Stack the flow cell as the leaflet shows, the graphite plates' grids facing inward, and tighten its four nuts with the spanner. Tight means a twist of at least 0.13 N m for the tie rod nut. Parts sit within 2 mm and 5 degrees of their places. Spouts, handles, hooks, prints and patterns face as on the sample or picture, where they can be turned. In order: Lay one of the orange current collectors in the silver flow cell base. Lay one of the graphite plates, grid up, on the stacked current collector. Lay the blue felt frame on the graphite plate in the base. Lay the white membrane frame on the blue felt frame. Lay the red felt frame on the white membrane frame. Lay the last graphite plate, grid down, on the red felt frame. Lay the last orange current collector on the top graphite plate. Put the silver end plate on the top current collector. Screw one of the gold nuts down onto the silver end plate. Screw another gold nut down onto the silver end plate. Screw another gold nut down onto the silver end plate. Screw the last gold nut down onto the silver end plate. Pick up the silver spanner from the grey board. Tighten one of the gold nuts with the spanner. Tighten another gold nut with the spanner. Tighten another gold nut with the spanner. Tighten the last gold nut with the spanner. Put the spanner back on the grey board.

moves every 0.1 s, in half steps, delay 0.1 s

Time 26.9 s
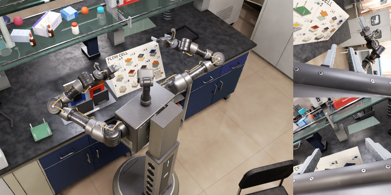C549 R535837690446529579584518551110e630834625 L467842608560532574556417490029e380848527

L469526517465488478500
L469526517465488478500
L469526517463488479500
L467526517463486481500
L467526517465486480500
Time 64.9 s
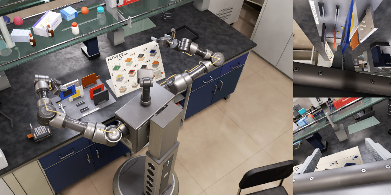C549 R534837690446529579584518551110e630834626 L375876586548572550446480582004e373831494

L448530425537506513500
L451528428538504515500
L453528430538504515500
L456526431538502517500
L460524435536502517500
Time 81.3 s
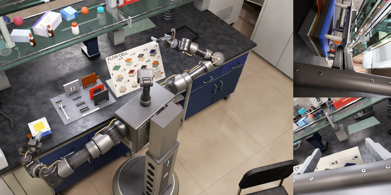C549 R535837690446529579584518551110e630834626 L341910523513500599501400500002e387874429

L500512500e494504509
L500508500
hold
hold
hold
hold
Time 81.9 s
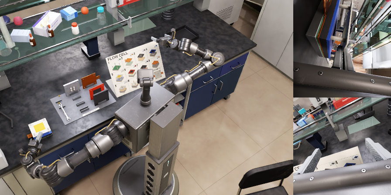C549 R535837690446529579584518551110e630834626 L341912523513500599501400500002e386875430

hold
L500498502497500496510
L500496502493500495509
L500494500491500494500
L500494498489500494500
L502496498486500493500
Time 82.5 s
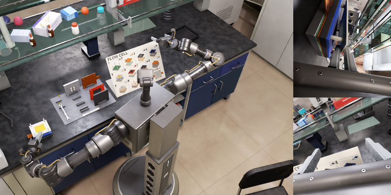C549 R535837690446529579584518551110e630834626 L341912523514504599497400505011e387873429

L502500498482500489503
L503502495474498485500
L503504493472500483500
L503506495470500482500
L503506495470500482500
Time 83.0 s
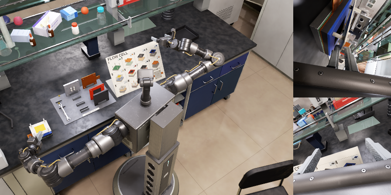C549 R535837690446529579584518551110e630834626 L341913522515521597486404523014e388867426

L503506495470500484500
L503506493473500485500
L505506493482500489500
L506506491491500494500
L506510489
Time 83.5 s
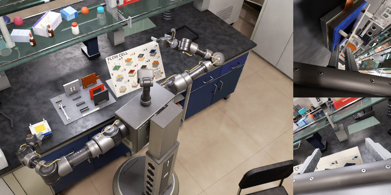C549 R535837690446529579584518551110e630834626 L342914521518538591475413542014e387863426

L507510484
L510508480
L514502477
L511500484
L507498493
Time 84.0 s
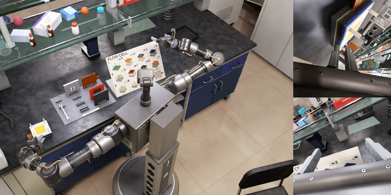C549 R535837690446529579584518551110e630834626 L345916517518539590475413543014e389863424

hold
hold
hold
L503482495
L507462496498500498517
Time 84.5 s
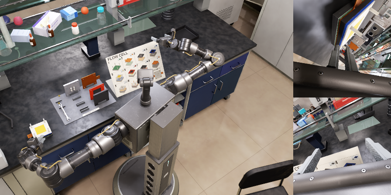C549 R535837690446529579584518551110e630834626 L345915516518539590475413543014e390862423

L524452516493502495500
L542454545488504490500
L557466572483504485500
L563474587478504482500
L566478595476504480500
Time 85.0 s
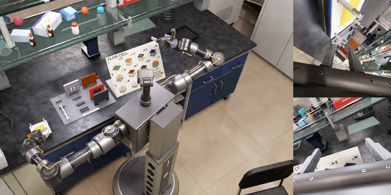C549 R535837689446529579584518551110e630834626 L354906525523545586469419550031e390860423

L566478595476502480500
L566480593476502482500e456492566
L568480594476502482500e454488577
L568478594474502483500e455480589
L566478593474500483500
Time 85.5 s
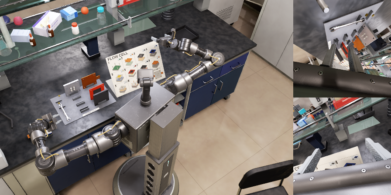C549 R535837689446529579584518551110e630834626 L370901548533557575459437566031e380859437

L566478593474500485500
L568480594474500485500
L566480593474500485500
L566478593474498485500
L568478592473498487500
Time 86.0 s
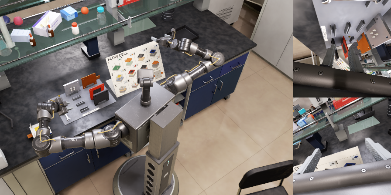C549 R535837690446529579584518551110e630834626 L386896571541567562452459577031e370854463

L568478592473498487500
L566476593473498489500e505460636
L565476591473498489500e514456632
L565478591473498489500e527454635
L565480591473496489500
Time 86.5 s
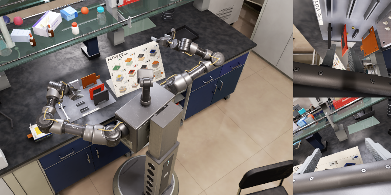C549 R535837690446529579584518551110e630834626 L402890593547575546447483583031e370846495

L562488583476496491500
L557498570480498494500
L542512549487498496500
L530520529
L515518511
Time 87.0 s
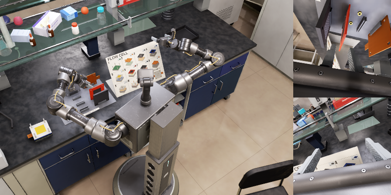C549 R535838690446529579584518551110e630834626 L415890611551579534445500583031e379839523

hold
hold
hold
L500500500
hold
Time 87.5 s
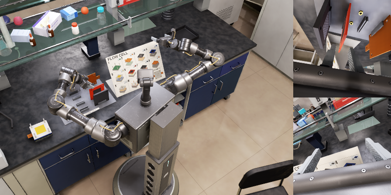C549 R535837690446529579584518551110e630834626 L416891611551579534445500583031e380841525

hold
L500502498
L500502498
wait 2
L507512505
L516526511
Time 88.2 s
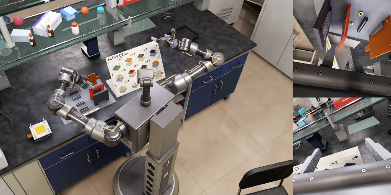C549 R535837690446529579584518551110e630834626 L416892611551579534445500583031e379841525

L521534514
L521534514
L519530513
L516526511
L509514506
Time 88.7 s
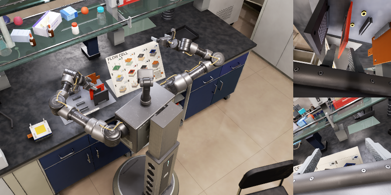C549 R535837690446529579584518551110e630834626 L421899614551579534445500583031e380846528

hold
L502500500
L500500500500500500469
hold
hold
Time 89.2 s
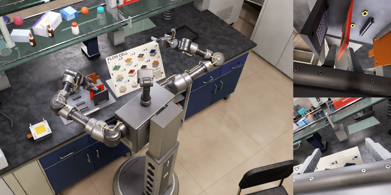C549 R535837690446529579584518551110e630834626 L422901615551579534445500583020e381847529

hold
hold
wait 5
L500480498
L500456498
L500424500
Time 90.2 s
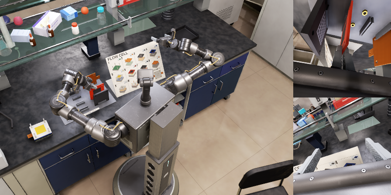C549 R535837690446529579584518551110e630834626 L422899615551579534445500583004e381847529

L502404500
L502386500
L497386495504500499500
L476416472515502501500e486456452
L452458446527504505500
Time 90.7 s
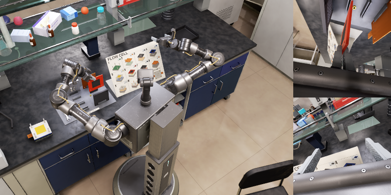C549 R535838690446529579584518551110e630834626 L422875615551579535445499583004e384833529

L432496424536506507500
L424518415540508508500
L424528415541506510500
L426528417539506512500
L430526418540504514500
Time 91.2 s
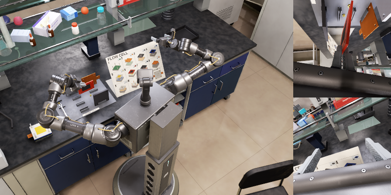C549 R534837689446529579584518551110e630834626 L405876597548568556450469581004e371841500

L428526417540504514500
L426526415540502516500e506552356
L423526413538502517500e517546362
L426526415538502519500e524540369
L426526417538500519500
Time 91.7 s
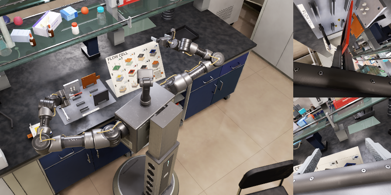C549 R535837689446529579584518551110e630834626 L387882576541553574458438567004e370855466

L424524415539498521500
L426526415537496521500
L423526413537496523500
L425526413535494523500
L425524413536494525500
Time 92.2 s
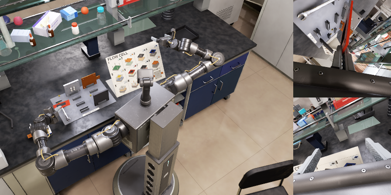C549 R535837689446529579584518551110e630834626 L369889556532533589471414543004e379862439

L425524413536492525500
L423524413534490526500
L424526415533488524500
L424524415531488524500
L428526419531488524500
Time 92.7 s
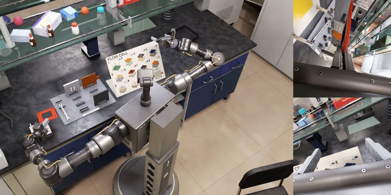C549 R535837689446529579584518551110e630834626 L351895534520512597488402515004e388864425

L447534437522490520500
L468544462515494511500
L485542485507496505500
L495534497
L500518502
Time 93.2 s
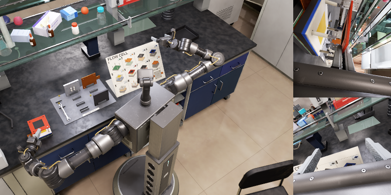C549 R535837690446529579584518551110e630834626 L341904523513501599500400501004e388870426

hold
L500498502502500502500
hold
hold
hold
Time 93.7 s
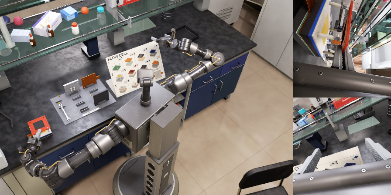C549 R535837690446529579584518551110e630834626 L341906523512500599500400500004e388872427

hold
hold
L502496500
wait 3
L498502500
L498508498502500500500
L498512498
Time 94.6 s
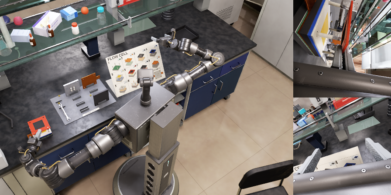C549 R535837690446529579584518551110e630834626 L341905523512500599500400500004e388872427

L498514500
L500512500
L500514500
L500514500
L500514502
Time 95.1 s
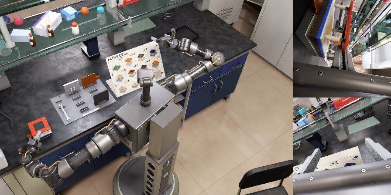C549 R535837690446529579584518551110e630834626 L341909523512500599500400500004e388874428

L502512500
L502510500e494506511
L500506500
hold
hold
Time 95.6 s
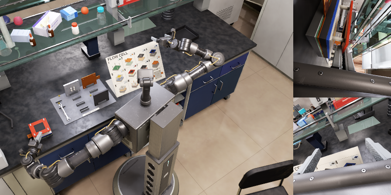C549 R535837689446529579584518551110e630834626 L341912523512500599500400500004e387876430

hold
L502498500497500496510
L502496500493500495508
L500494500491500494500
L500494500491500494500
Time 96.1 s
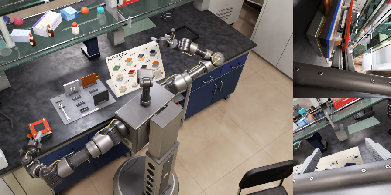C549 R535837690446529579584518551110e630834626 L341912523512503599498400503012e387874429

L502498500486500491500
L502502498480500490504
L504502497474500485500
L503504495472500483500
L503504495470500482500
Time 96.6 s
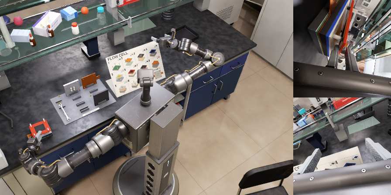C549 R535837690446529579584518551110e630834626 L341912523513517598488402518016e388869427

L503504493470502484500
L503504495470502484500
L501504496473500485500
L503504493482500489500
L506508491491500494500
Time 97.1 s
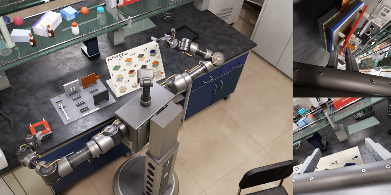C549 R535837690446529579584518551110e630834626 L341913521517537591476412540016e387864426

L507510486
L509510486
L513506481
L514502477
L511500484
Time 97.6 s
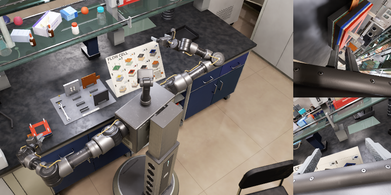C549 R535837690446529579584518551110e630834626 L344915518518539590474413542016e389863425

hold
L502500500
hold
hold
L503480495
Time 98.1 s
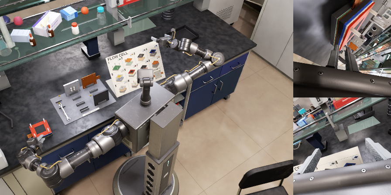C549 R535837690446529579584518551110e630834626 L345915516518539590474413542016e390862423

L507460494498500500522
L519444513492500500500
L532442538485498497500
L546442566479498496500
L553450579473496495500
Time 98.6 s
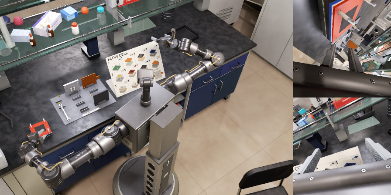C549 R535837689446529579584518551110e630834626 L349904520517544588473416547037e391860421

L559464588471496496500
L563476591469494496500
L567486590469494496500e453486569
L569486590469494496500
L571486588469494498500
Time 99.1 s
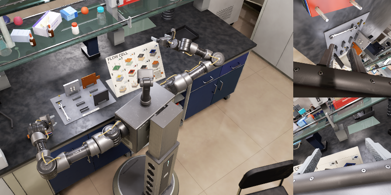C549 R535837689446529579584518551110e630834626 L364898541516564575468432565038e384858432

L573486587469492498500
L574486585469492498500
L576484583469492498500
L577484580469492498500e470446645
L579484578469492498500e487422646
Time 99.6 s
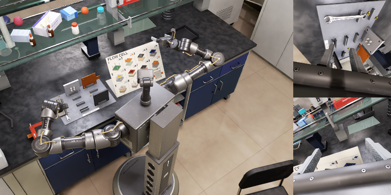C549 R535837690446529579584518551110e630834626 L382894562513581557462451578038e372851459

L583484577467490500500e504402650
L584484575467490500500e524390650
L586484572469490500500e542396647
L586482570469490500500e558400643
L587482566470490502500e573406638
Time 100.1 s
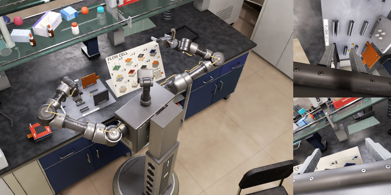C549 R535838690446529579584518551110e630834626 L402890581509593535455473585038e374828496

L589482566470490504500e589414637
L593482565470490504500e602424632
L592484563470490504500e613438626
L587492558474490503500e612454612
L573504548478490502500e602470590
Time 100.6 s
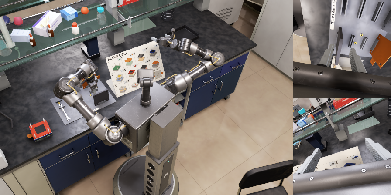C549 R535837690446529579584518551110e630834626 L423886596504599510448493585038e396808529

L547518529486494501500e565490560
L521528512
L504524501
L500512500500500500500
L500502500
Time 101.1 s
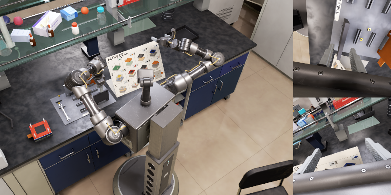C549 R535837690446529579584518551110e630834626 L432891602503600502445500584038e409806542

hold
hold
L500516500
L500532500
L500544502
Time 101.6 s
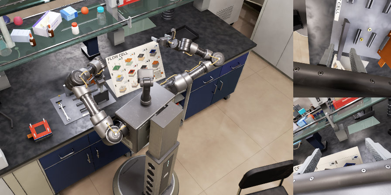C549 R535837690446529579584518551110e630834626 L432892602503600502445500584038e409807543

L502542502500498500500
L502538502
L502532500
L500520500
hold
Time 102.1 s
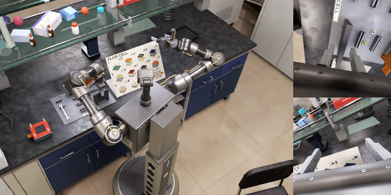C549 R535837690446529579584518551110e630834626 L432902602503600501444500583038e407813546

hold
L500498500500500500462
hold
hold
hold
hold
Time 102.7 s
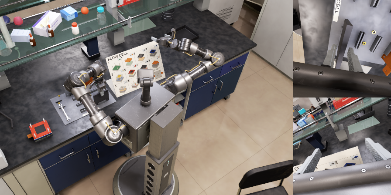C549 R535837690446529579584518551110e630834626 L432902602503600502444500583021e407814546

hold
hold
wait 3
L500480500
L500458500
L500428500
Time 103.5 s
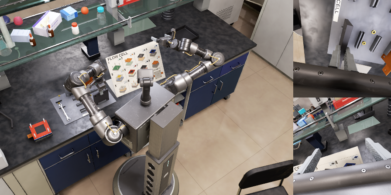C549 R535837690446529579584518551110e630834626 L432900602503600501444501583010e407814546

L500410498e526442476
L500390498
L497386496502498502500e542426467
L477410486505490503500e521436453
L449446471509478506500e488456441
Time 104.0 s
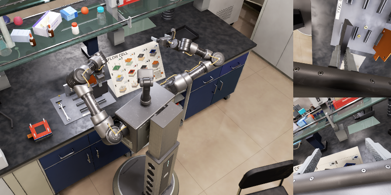C549 R535837690446529579584518551110e630834626 L432877602503600502444500583010e414800540

L429484461513468505500e452486434
L422506457515464505500
L424516456517462505500
L430518459517462505500
L437516462517462505500
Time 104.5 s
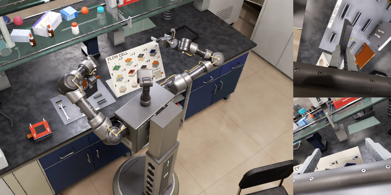C549 R534837690446529579584518551110e630834626 L415875593496599514424488563010e404796525

L441514461517464505500
L441512461519464502500e458514433
L443512462521464502500
L445512462520464500500
L450512463520464500500
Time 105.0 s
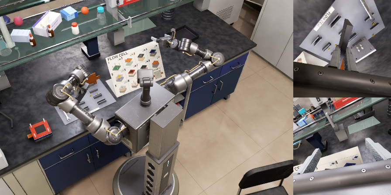C549 R535837690446529579584518551110e630834626 L401879584487595527409478534010e392801509

L452510465522464498500
L452510465522464498500
L454510464524466497500
L456510466524466495500
L459508468525466495500
